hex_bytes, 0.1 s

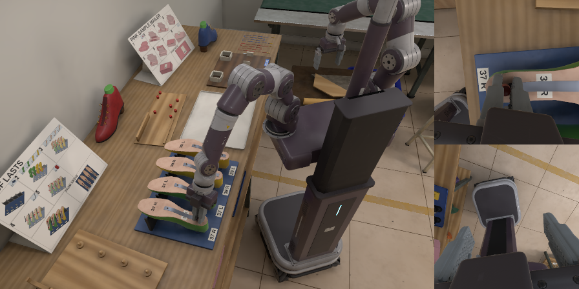R 455 835 1204, 0 100 0, 97 0 25, 94. L -106 972 528, -17 93 -33, -86 2 51, 13. Base. Camera 1946, -3 75 66, 100 4 0

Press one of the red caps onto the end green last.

800800800800800800000800800800800800800FF5800800800
